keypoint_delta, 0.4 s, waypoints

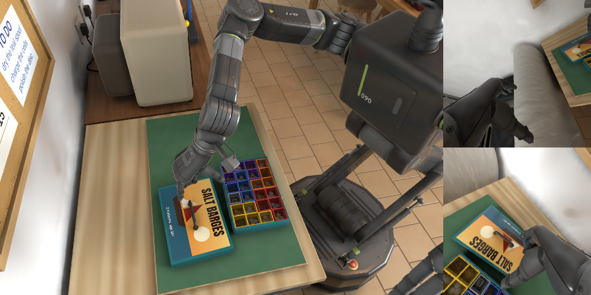R -57 662 438, 21 97 8, -92 22 -33, 68, tips 15 -10 124, 15 102 125, 6 44 74, -10 40 66, -21 39 59. L 301 483 161, 0 100 0, 87 0 50, 96, tips 15 12 123, 21 -106 124, 4 -106 125, -13 -107 122, -28 -104 102. Base. Camera 765, 0 76 65, 100 0 0

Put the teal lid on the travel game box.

R439518452522487497514502506t500500500i501501500m500500500l500500500 L501499501499501499499501499 B500500500
